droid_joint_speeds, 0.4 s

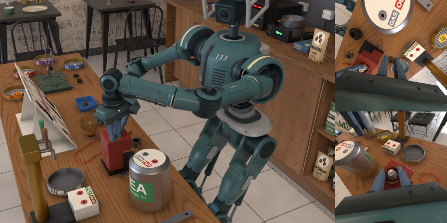R joints 58 33 -63 109 -135 55 27, 540 -4 178, 58 57 -58, 69 -72 -1, 34. L joints 93 17 -79 55 -94 101 150, 596 135 234, 0 -1 -100, 93 38 0, 17. Torso joints 388. Base. Camera 961 1170 934, -42 -77 -49, -88 47 1

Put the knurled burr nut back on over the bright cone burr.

[-0.14, 0.50, 0.08, 0.57, 0.11, -0.02, 0.06, 0.43, -0.01, -0.21, 0.01, 0.19, 0.04, 0.00, 0.02, 1.00, 0.001, 0.000, 0.000, 0.000]
